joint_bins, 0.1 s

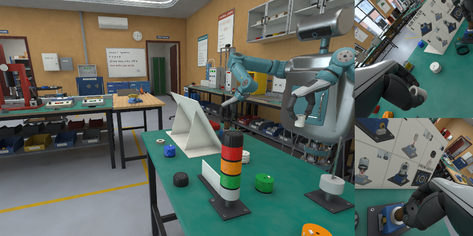R joints 114 27 -124 113 65 -86 136, 494 -186 119, 0 0 -100, 68 -73 0, 29, tips 15 24 124, 23 68 125, 6 68 124. L joints 54 52 -29 132 59 -95 36, 448 220 225, 0 0 -100, -94 34 0, 22, tips 15 -28 124, 21 -63 125, 4 -67 125. Torso joints 288. Base. Camera 1084 731 398, -29 -92 -25, -95 31 -2

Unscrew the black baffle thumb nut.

127 147 130 136 109 151 85 37 128 128 128 128 128 128 128 128 128 130 127 128 127 129 127 128 19 128 128 128 128 128 128 128 128 128 126 128 128 128
